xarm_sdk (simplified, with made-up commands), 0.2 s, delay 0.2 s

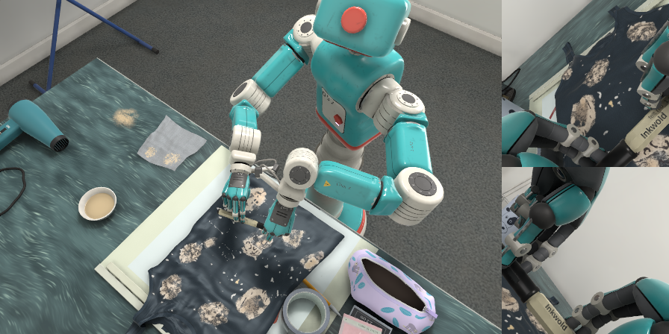R 461 139 93, 37 51 -77, 56 54 63, 6, tips 10 20 82, 15 36 83, 4 35 82, -6 28 37, -14 27 34. L 427 191 94, 3 -17 -99, -80 -60 7, 8, tips 7 -20 82, 16 -37 83, 4 -38 82, -6 -28 37, -14 -27 34. Camera 619 425 804, -29 -45 -84, -84 54 0
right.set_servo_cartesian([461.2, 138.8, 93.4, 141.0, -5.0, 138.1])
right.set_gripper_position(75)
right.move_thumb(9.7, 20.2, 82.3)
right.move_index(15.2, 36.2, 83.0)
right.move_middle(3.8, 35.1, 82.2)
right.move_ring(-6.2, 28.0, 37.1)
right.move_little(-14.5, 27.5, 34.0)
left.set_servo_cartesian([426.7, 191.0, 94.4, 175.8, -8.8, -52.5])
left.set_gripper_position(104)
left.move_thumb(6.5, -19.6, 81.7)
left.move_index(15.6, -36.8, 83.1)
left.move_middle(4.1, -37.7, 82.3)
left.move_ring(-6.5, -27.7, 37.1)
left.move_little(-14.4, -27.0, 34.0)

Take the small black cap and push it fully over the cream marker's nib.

right.set_servo_cartesian([456.6, 143.9, 93.2, 140.9, -5.1, 138.5])
right.set_gripper_position(0)
right.move_thumb(16.9, 59.1, 53.1)
right.move_index(11.2, 16.2, 71.0)
right.move_middle(2.8, 17.1, 70.2)
right.move_ring(-6.3, 28.1, 36.9)
right.move_little(-14.2, 26.8, 34.1)
left.set_servo_cartesian([429.8, 186.8, 94.6, 175.8, -9.0, -52.7])
left.set_gripper_position(0)
left.move_thumb(17.8, -57.8, 52.4)
left.move_index(10.9, -15.1, 69.5)
left.move_middle(2.3, -18.3, 68.7)
left.move_ring(-6.5, -27.8, 36.9)
left.move_little(-14.2, -27.0, 34.0)
